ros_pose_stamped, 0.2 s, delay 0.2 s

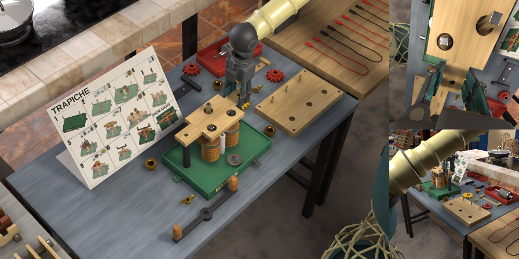R 677 69 173, 1 5 -100, 99 -14 0, 48. Base. Camera 43 1128 1407, 40 -52 -75, -80 -60 0
pose: {position: {x: 0.6771, y: 0.0688, z: 0.1725}, orientation: {x: -0.755, y: -0.656, z: -0.018, w: 0.015}}
gripper: {position: 0.0478}
base: {forward: 0.0000, left: 0.0000, turn_left: 0.000}

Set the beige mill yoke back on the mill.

pose: {position: {x: 0.6769, y: 0.0685, z: 0.1630}, orientation: {x: -0.753, y: -0.658, z: -0.005, w: 0.004}}
gripper: {position: 0.0378}
